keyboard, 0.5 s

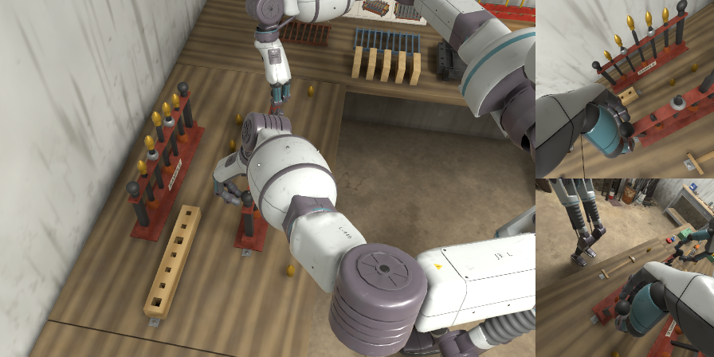R 20 964 1120, -7 96 25, 22 26 -94, 35, tips 22 31 153, 34 86 155, 9 86 155. L -54 965 737, 26 96 -5, 95 -26 -17, 35, tips 22 -30 153, 33 -86 155, 9 -85 155. Camera 1172, 0 77 63, 100 0 0

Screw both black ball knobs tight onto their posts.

R> d1 q58 L> d1 f1 q58 j1 x1
